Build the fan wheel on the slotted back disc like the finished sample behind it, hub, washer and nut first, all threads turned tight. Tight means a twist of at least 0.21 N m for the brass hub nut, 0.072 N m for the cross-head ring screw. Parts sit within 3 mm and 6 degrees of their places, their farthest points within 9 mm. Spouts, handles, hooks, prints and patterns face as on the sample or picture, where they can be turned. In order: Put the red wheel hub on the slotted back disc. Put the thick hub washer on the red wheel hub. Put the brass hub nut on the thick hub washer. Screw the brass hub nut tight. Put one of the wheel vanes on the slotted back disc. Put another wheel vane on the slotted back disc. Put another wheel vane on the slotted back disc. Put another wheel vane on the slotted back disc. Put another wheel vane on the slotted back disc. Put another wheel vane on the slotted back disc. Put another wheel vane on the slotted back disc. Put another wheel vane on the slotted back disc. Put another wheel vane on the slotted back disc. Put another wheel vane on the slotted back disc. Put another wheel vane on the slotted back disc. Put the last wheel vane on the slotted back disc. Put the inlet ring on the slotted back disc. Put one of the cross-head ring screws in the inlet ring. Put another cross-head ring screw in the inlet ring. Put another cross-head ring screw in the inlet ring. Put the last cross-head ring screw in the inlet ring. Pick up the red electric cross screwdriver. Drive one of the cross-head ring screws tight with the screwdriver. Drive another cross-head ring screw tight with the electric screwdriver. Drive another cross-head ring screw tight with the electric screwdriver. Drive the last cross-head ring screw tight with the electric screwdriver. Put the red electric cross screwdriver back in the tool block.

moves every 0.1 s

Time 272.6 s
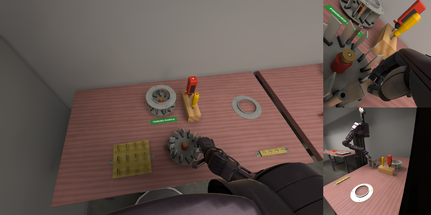C557 R545680308502600510494491599003t512531604i520547605m506546605r491536547l482535543e588609236 E486556

hold
R499499500m500502500r500499502l500500501
R499491500r500499503l500500503
R499483500l500499503
R499478500m500501500r500499505l501498504
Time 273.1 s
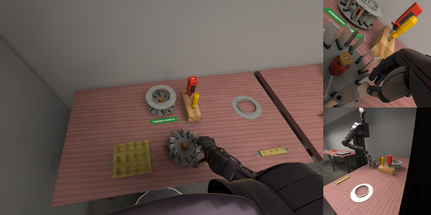C557 R545676307502600510494491599006t512530604i520549605m506549605r491535550l481534546e589608236 E486556

R499478500l501499503
R498485501r500499504
Rl500500501
Rl500500501
R499500500
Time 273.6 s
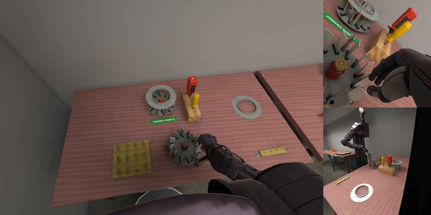C557 R545671308502600510494491599007t512530604i520549605m506550605r491534555l482533549e592606237 E486556

Rr500500501
Rl500500501
B500498501
B499494506
Rl501499500 B497487512
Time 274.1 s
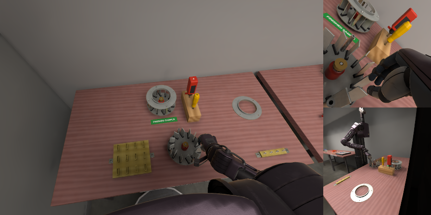C557 R545671308502600510494491599007t512530604i520549605m506550605r491534556l482533550e592606237 E486556

B495479519
B494472525
B493465531
B492459536
B491454541
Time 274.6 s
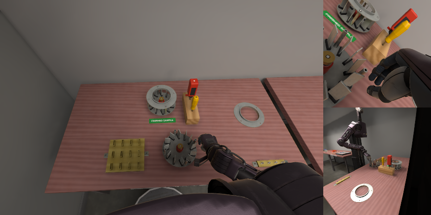C557 R545671308502600510494491599007t512530604i520549605m506550605r491534556l482533550e590606236 E486556

B490449545
B490445549
B489442551
B489439554
B489438556
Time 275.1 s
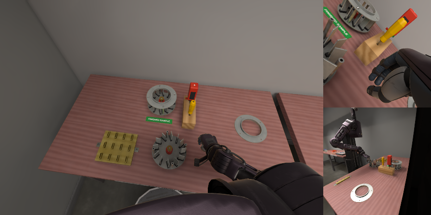C557 R545671308502600510494490599007t512530604i520549605m506550605r491534556l482533550e589606235 E486556

B489438556
B489437556
B489437555
B489440553
B489443551
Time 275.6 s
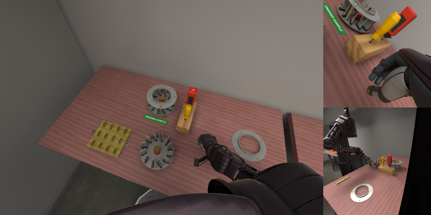C557 R544671308502600510494491599007t512530604i520549605m506550605r491534556l482533550e588606235 E486556

B490446549
B491450545
B492455540
B492461534
B493468529
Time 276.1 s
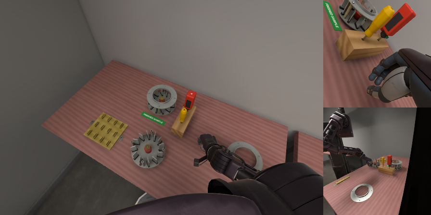C557 R544671307502600510494491599007t512530604i520549605m506550605r491534556l482533550e589606236 E486556

B494474524
B496481518
B498488511
B499495504
hold
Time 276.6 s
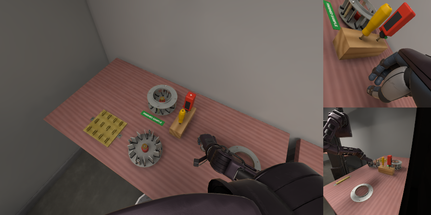C557 R544671307502600510494491599007t512530604i520549605m506550605r491534556l482533550e591606237 E486556

hold
hold
hold
hold
hold
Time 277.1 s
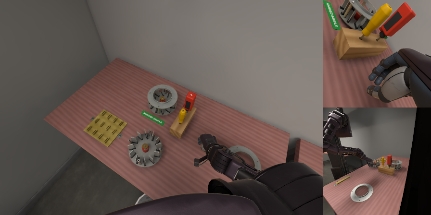C557 R545671308502600510494491599007t512530604i520549605m506550605r491534556l482533550e592606237 E486556

hold
hold
R491499501500499500500
R480498502499497500500
R463497505498494500500
R450495507497492500500
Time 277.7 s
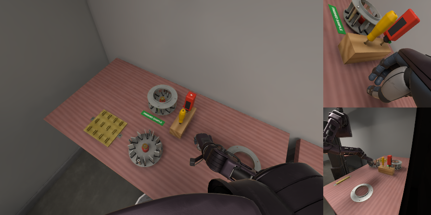C557 R538671308501600508490492599007t512530604i520549605m506550605r491534556l482533550e589609239 E486556

R440494508496491500500
R437494507496490500500
R437494507496490500500e463524527
R439495506496490500500e461521527
R444502506497491501500e461518523
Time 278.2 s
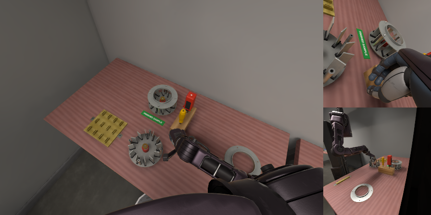C557 R510668311501600502475498597007t512530604i520549605m506550605r491534556l482533550e572621250 E486556

R451510505497493501500e463515517
R469517503
R484519501499498500500
R496514500
hold
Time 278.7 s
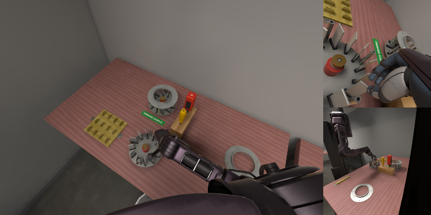C557 R496675313500600500468501595007t512530604i520549605m506550605r491534556l482533550e561626255 E486556

hold
hold
hold
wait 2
R499502500
R500504500
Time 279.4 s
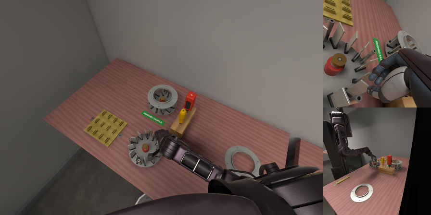C557 R496675313500600500469500595007t512530604i520549605m506550605r491534556l482533550e561626255 E486556

R500506501
R500506501
R499506501
R499505500
R499504500
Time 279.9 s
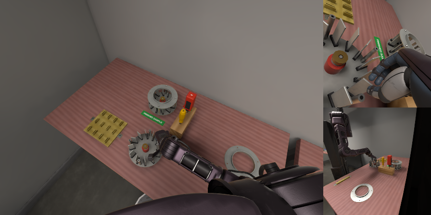C557 R497678313500600500469500595007t512530604i520549605m506550605r491534556l482533550e560626254 E486556

hold
hold
hold
R500499499
R500499498t500504500i500497500m500495500
R500500498
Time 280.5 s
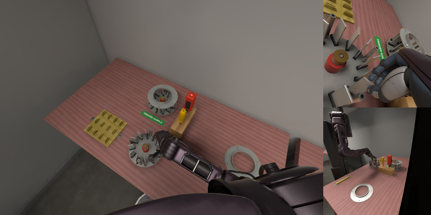C557 R497678313500600500469500595004t512531604i520548605m506547605r491534556l482533550e561626254 E486556

R500500498t500504500i500496500m500495500
R500500498t500504500i500496500m500495500
R500500498t500499500i500496500m499500500
Rt500502499i499500500m499499499
Ri499501500m500499499r500500499
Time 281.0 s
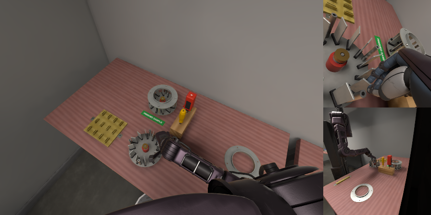C557 R497678312500600500469500595001t512532605i520545605m505545605r491534556l482533550e561626254 E486556

Rt500502500i500501500m501499500r500500499
Rt500499501i501501500m501501501r500500501
Rt500497501i501503500m500503501r500500501
Rt500495500i500504500m500504500
Rt500497500m500505500
Rt500499499m500503499
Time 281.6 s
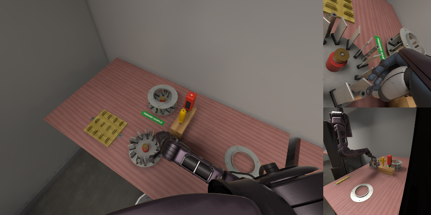C557 R497678312500600500469500595008t512528605i520549605m506549606r491533556l482532550e561626253 E486556

hold
R499500499
hold
hold
Rt500501500m499499500
hold
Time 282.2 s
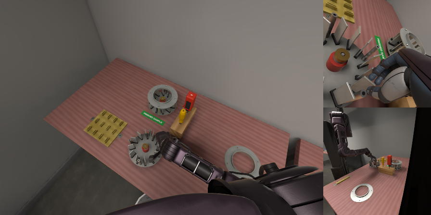C557 R497678312500600500469500595008t512529604i520550606m505550605r491533556l482532550e561626253 E486556

hold
R499494500
R499488500
R499484500
R499486500
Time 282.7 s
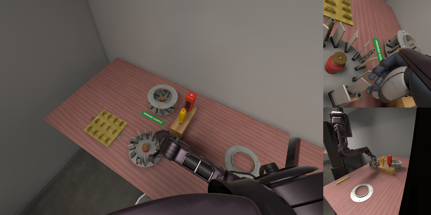C557 R497674312500600500469500595007t512529604i520550606m505549605r491533556l482532550e562625254 E486556

R499491500
R499496500
hold
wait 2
Rt500499500i500502500
Rt500490502i499511502m500495495
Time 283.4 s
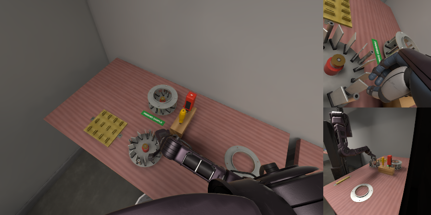C557 R497672312500600500469500595009t512529605i520551606m505549605r491533556l482532550e562625254 E486556

Rt500477502i497525502m499486479
Rt500467499i494532499m500487467
Rt500470497i495528496m500494466
Ri495516496m501500480
hold
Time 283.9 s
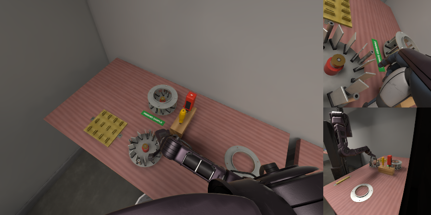C557 R497672312500600500469500595058t512492604i514588604m505536565r491533556l482532550e562625254 E486556

Rm501501496
hold
hold
R507501500501502500500t501506501i500493501
R517502500501504500500t501511498i500485494
R534504499500508500500t500514492i500484490
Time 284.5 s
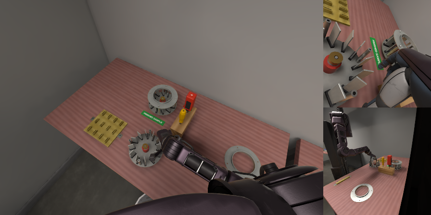C557 R500673312500600500471500596050t513496604i513580604m506537562r491533556l482532550e564625253 E486556

R546505499500511500500t500513487i500488487e530487487
R556507499500513500500t500509493i500499499r500500499e534484485
R558507499500514500500t500501499i500500499m500500499r500501498e534482484
R559507499500514500500t499502497i500499498m499500500r500501500
R559507499500514499500t499499500i500499498r500500499
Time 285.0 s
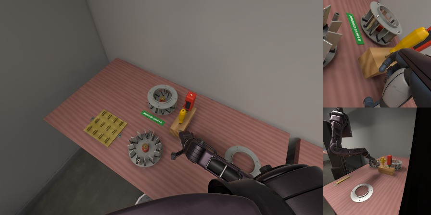C557 R525676311499600500491500600032t513508595i513570594m505537562r491534555l482532550e579617245 E486556

R559507499500514499500t500499500m500500499r500500499l500501499
R559507499500514499500t500501497i500499498m500500501r500500501l500500501
R559507499500514500500t500502498i500499499m500499500r500500501l500501500
R559507499500514500500m500500499r500500499e521480491
R559507499500514500500i500500499m501500500r501500500l501500500e518481493
